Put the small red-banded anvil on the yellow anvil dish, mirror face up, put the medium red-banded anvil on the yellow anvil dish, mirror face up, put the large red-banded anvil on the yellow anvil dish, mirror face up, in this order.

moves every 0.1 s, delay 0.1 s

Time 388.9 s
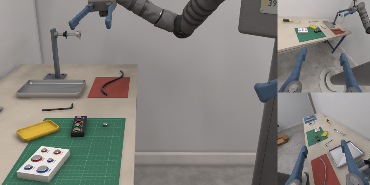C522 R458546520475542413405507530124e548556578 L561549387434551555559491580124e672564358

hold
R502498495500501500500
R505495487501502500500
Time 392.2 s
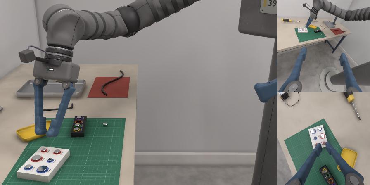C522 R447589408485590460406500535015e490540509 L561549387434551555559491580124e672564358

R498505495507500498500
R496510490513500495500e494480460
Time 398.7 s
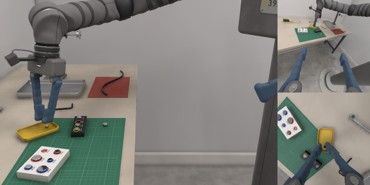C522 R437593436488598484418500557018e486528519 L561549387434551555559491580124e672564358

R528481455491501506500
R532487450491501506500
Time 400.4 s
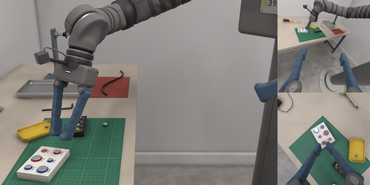C522 R455590406476591467419500558018e488534509 L561549387434551555559491580124e672564358

R492516488518500489500
R495514493513501492500
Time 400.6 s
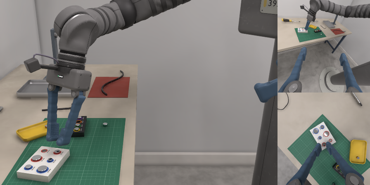C522 R454592404481594472419501558018e487532500 L561549387434551555559491580124e672564358

R498512496
R499510499
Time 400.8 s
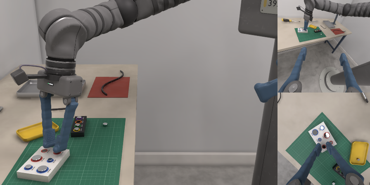C522 R452595402489598484419500558018e488529491 L561549387434551555559491580124e672564358

R500508500
hold
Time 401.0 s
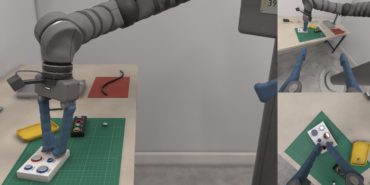C522 R452597402490598486419500559018e488529489 L561549387434551555559491580124e672564358

R500504500
hold
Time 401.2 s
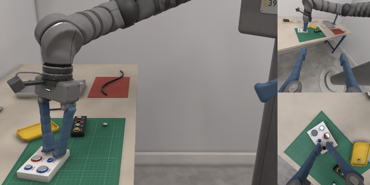C522 R452597401490598486419500559018e489530489 L561549387434551555559491580124e672564358

R500504500500500500491
hold
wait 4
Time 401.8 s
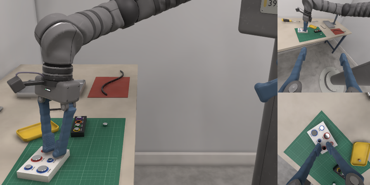C522 R452597401490598486419500559018e489530489 L561549387434551555559491580124e672564358

hold
hold
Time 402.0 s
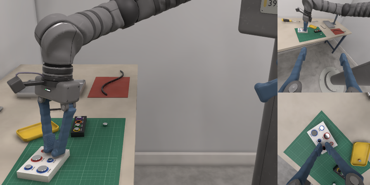C522 R452597401490598486419500559010e489530489 L561549387434551555559491580124e672564358

R500502500
R500498500
R500495500
R500491500
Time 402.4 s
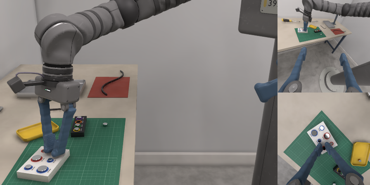C522 R452597401490598486419500559010e489530489 L561549387434551555559491580124e672564358

R500490500
hold
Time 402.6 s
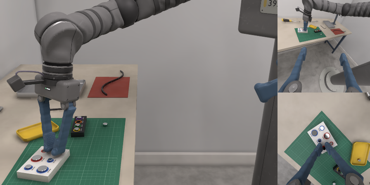C522 R452596401490598486419500559010e488529489 L561549387434551555559491580124e672564358

hold
hold
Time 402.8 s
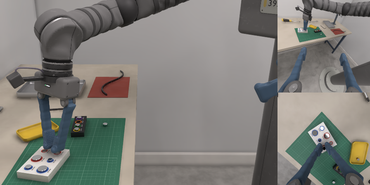C522 R452595401490598486419500559010e488528489 L561549387434551555559491580124e672564358

hold
R496494505
R491489511
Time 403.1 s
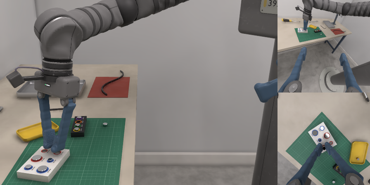C522 R452595401490598486419500559010e488528489 L561549387434551555559491580124e672564358

R481488521
R473491530
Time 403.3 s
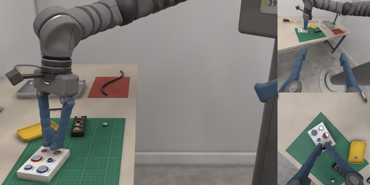C522 R451594402490598486419500559010e487527490 L561549387434551555559491580124e672564358

R466494537500501499500
R463497541
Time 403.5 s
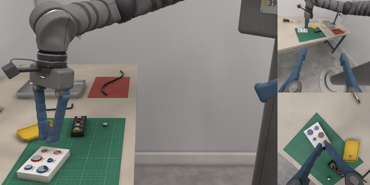C522 R447591407490598486419500559010e486526494 L561549387434551555559491580124e672564358

R462500542
R463503542500501500500
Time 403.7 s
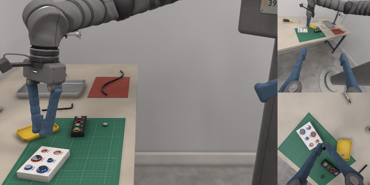C522 R441591414490598486419500559010e485525498 L561549387434551555559491580124e672564358

R468506536
R475508528
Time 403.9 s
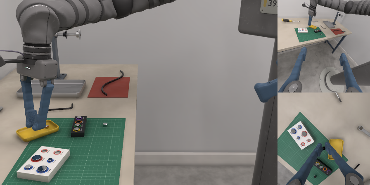C522 R435591421490599486420501560010e484524502 L561549387434551555559491580124e673564358

R485509517
R491509509
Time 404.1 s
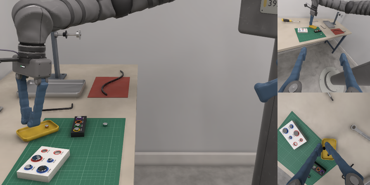C522 R431592427490598486420501560010e484524505 L561549387434551555559491580124e673564358

R497507504
hold
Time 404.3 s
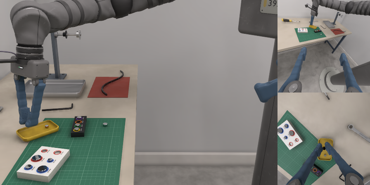C522 R429594429490598486420501560010e484524506 L561549387434551555559491580124e672564358

R500502500
hold
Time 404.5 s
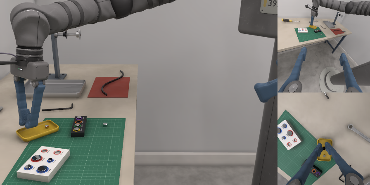C522 R429595429490598486420501560010e484525506 L561549387434551555559491580124e672564358

hold
hold
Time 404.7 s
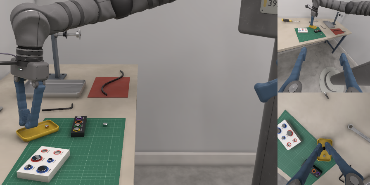C522 R428595429490598486420501560010e484525506 L561549387434551555559491580124e672564358

R500505500501502500500
R500509499501503500500
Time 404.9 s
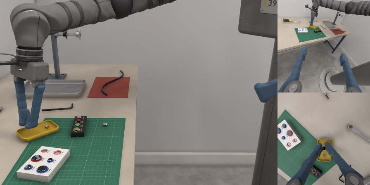C522 R428595429490598486420500560010e484525506 L561549387434551555559491580124e672564358

R500513499500503500500
R499512500
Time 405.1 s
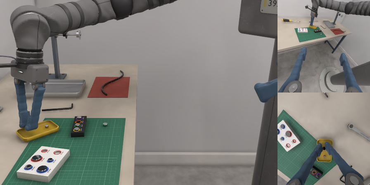C522 R429597429490599487421500562010e485525505 L561549387434551555559491580124e672564358

R499509501
R500506500500500501506
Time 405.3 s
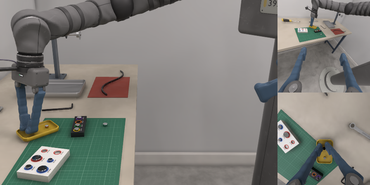C522 R428599429490599486422500562010e485527505 L561549387434551555559491580124e672564358

hold
R500502500
